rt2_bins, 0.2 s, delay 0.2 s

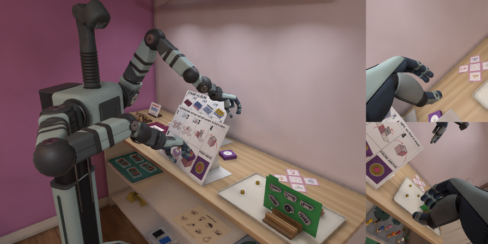R 440 -42 237, 22 26 -94, 61 72 34, 25, tips 13 21 104, 18 58 105, 3 58 105, -10 58 102. L 584 290 322, 34 5 -94, -62 -74 -27, 29, tips 13 -19 104, 20 -60 105, 5 -60 106, -8 -34 56. Base. Camera 743 -861 690, -31 89 -34, 94 33 0

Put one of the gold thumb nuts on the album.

0 128 128 128 128 128 128 175 128 128 128 128 128 128 128 128 128 128 128 128 128 128 128 128 128 128 163 128 128 128 128 128 128 128 128 128 128 128 128 139 115 117
